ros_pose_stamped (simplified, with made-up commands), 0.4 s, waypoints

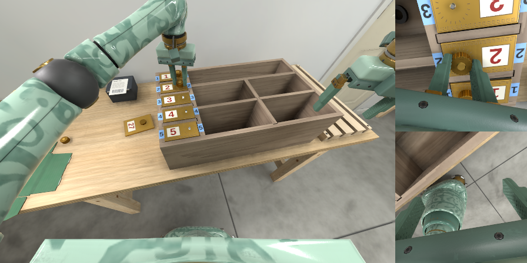R 427 -373 237, 0 1 -100, -21 -98 -1, 110. L 617 64 187, 0 -1 -100, 15 99 -1, 27. Base. Head 0 54. Camera 172 0 498, 58 0 -81, 0 -100 0
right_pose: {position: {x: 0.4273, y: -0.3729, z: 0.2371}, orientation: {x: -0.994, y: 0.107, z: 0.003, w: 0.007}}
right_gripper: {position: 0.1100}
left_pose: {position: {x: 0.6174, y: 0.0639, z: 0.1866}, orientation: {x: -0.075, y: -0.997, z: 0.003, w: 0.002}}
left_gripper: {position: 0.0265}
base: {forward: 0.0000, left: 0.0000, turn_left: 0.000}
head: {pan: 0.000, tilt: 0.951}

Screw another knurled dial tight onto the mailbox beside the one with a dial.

right_pose: {position: {x: 0.4271, y: -0.3728, z: 0.2381}, orientation: {x: -0.994, y: 0.107, z: 0.002, w: 0.007}}
left_pose: {position: {x: 0.6155, y: 0.0637, z: 0.1839}, orientation: {x: -0.483, y: -0.876, z: 0.009, w: 0.006}}
left_gripper: {position: 0.0004}
base: {forward: -0.0002, left: -0.0003, turn_left: 0.001}
head: {pan: -0.008, tilt: 0.952}
